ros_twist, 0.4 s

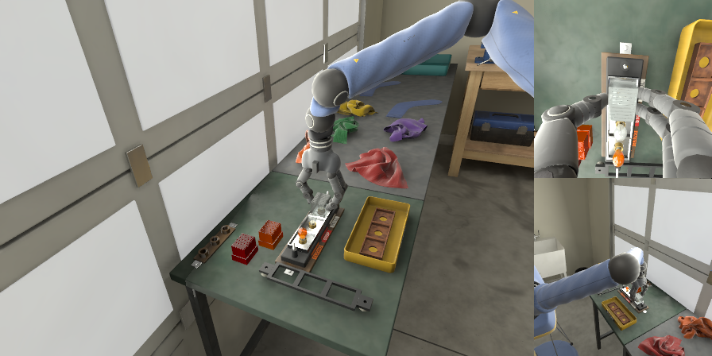R 753 -229 880, -1 -1 -100, -99 -11 1, 41, tips 0 -33 177, 15 30 178, -15 29 178. Base. Camera 373 521 1465, 52 -68 -51, -82 -57 -9

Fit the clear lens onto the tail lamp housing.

twist: {linear: {x: 0.001, y: 0.000, z: 0.023}, angular: {x: 0.00, y: 0.00, z: 0.00}}
gripper: {position: 0.063}
thumb: {thumb_x: 0.000, thumb_y: -0.028, thumb_z: 0.000}
index: {index_x: 0.000, index_y: 0.030, index_z: 0.000}
middle: {middle_x: 0.000, middle_y: 0.035, middle_z: 0.001}
cmd_vel: {linear: {x: 0.000, y: 0.000}, angular: {z: 0.000}}
